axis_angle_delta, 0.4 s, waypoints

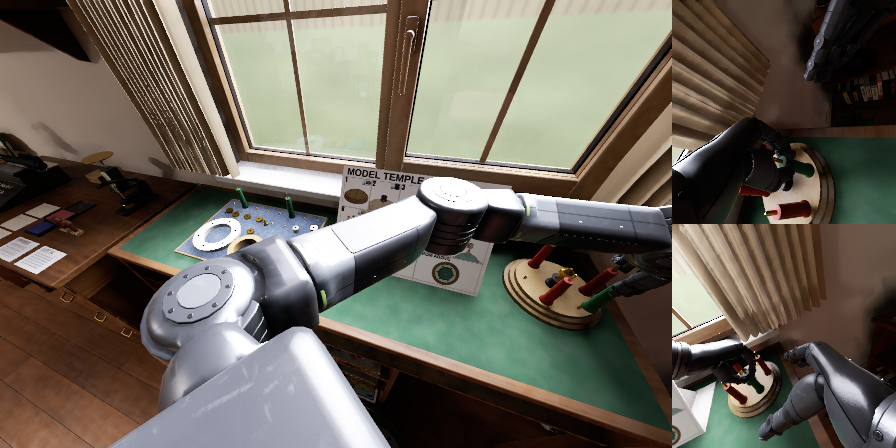R 628 -198 198, 1 80 -60, 100 -4 -4, 96, tips 15 -12 123, 21 106 124, 4 106 125, -13 107 122, -28 104 102. L 669 -71 145, 4 4 -100, -95 32 -3, 8, tips 15 -35 124, 23 -53 124, 7 -61 125, -10 -43 56, -22 -42 51. Base. Head 54 41. Camera 74 65 584, 41 61 -68, 80 -59 -5

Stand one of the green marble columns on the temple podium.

right position: 0.0 0.0 0.0
left position: 0.9 0.6 -0.4; rotation: -0.26 -0.97 0.00 0.4; gripper: 0.0; thumb: -0.1 -1.4 -0.5; index: 0.0 0.1 0.0; middle: -0.2 1.3 -0.6; ring: 0.0 0.0 0.0; little: 0.1 0.0 0.1
base: 0.0 0.0 0.0
